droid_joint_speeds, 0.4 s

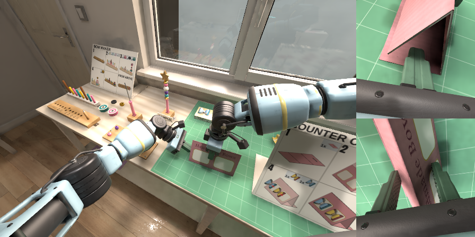R joints 128 35 -123 105 -91 63 -170, 492 -185 830, 5 -2 -100, -85 52 -6, 45. L joints 88 -4 -74 33 118 -71 84, 533 -117 778, -34 -76 -56, -91 41 -1, 0. Torso joints 405. Base. Camera 194 -9 1315, 72 -8 -69, -11 -99 0

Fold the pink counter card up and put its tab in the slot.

[-0.02, 0.00, -0.01, -0.01, -0.03, -0.02, 0.00, 0.64, 0.00, 0.00, 0.00, 0.00, 0.00, 0.00, 0.00, 1.00, 0.000, 0.000, 0.000, 0.000]
